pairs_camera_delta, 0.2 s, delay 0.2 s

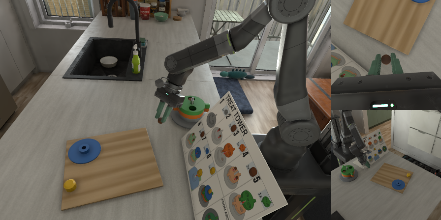R -18 31 848, -36 88 31, -73 -47 49, 23. Base. Camera 697, 5 -76 -65

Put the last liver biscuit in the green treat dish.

position x=+76 y=-48 z=+37 rotation rx=+0.4 ry=-3.1 rz=-2.9 grip=-5
